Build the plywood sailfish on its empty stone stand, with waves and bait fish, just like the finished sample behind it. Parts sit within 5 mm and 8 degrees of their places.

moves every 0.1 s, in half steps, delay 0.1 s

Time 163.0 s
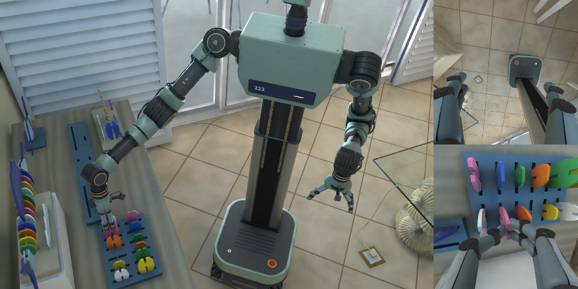C546 R411816452507598480535479409000t500494644i512512647m488511647e460732517 L615788459500600500405500531126t500575645i512426647m488426647e650750528

R498430502
R484406508500494500500
R472398516500486500500
R458392525500478500500
R457398533502476498500
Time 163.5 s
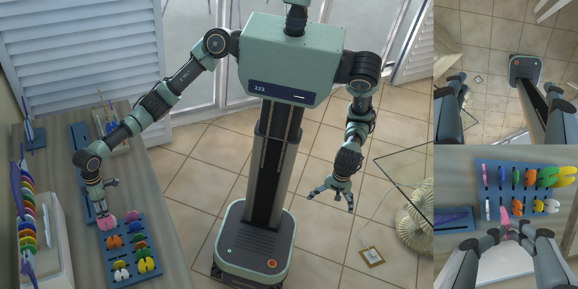C546 R405794455508598481543479412000t500494644i512512647m488511647e454729525 L615788459500600500405500531126t500575645i512426647m488426647e650750528

R465398545502474500500
R479398556500474500500
R493400568500474500500
R505404572500476498500
R515420566500480498500
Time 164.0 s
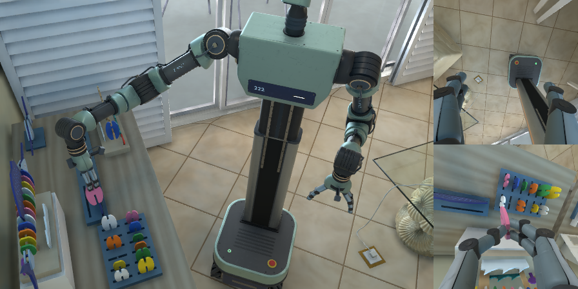C546 R400769469512598484561480423000t500494644i512512647m488511647e443718540 L615788459500600500405500531126t500575645i512426647m488426647e650750528

R515436552500484500500
R511462530
hold
R504498500500500498500
hold
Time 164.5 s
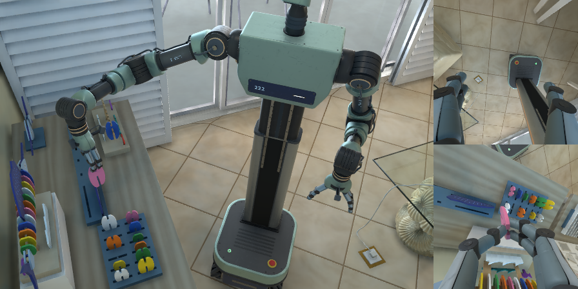C546 R402761476514598485566480428000t500494644i512512647m488511647e439710550 L615788459500600500405500531126t500575645i512426647m488426647e650750528

B499500499
B494497491
B485492476
B473487459
B463483444
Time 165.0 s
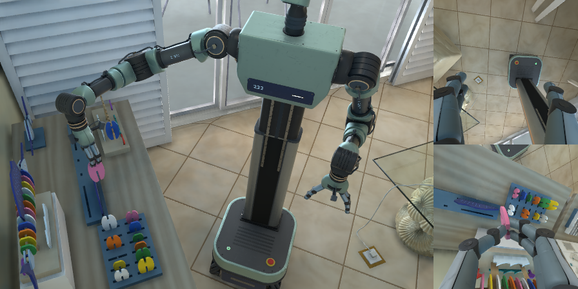C546 R398761491513598485562480424000t500494644i512512647m488511647e439709565 L610789461500600501407500537126t500575645i512426647m488426647e648750529

B456480433
B454479431
B454479431
B458481436
B467485447
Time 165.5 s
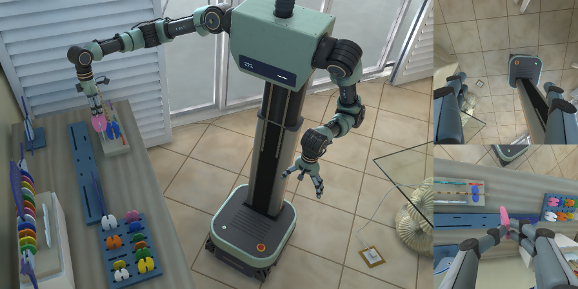C546 R390761562509598481542479412000t500494644i512512647m488511647e447710621 L588788482500600500419500558126t500575645i512426647m488426647e642750537

B477490463
B489495481
hold
hold
hold
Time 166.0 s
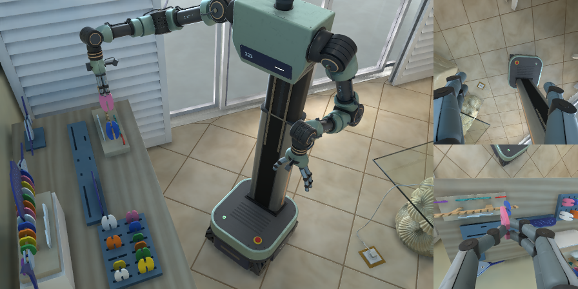C546 R391760580507598481536479409000t500494644i512512647m488511647e452710635 L584788487500600500423500564126t500575645i512426647m488426647e641750538

hold
hold
hold
hold
hold
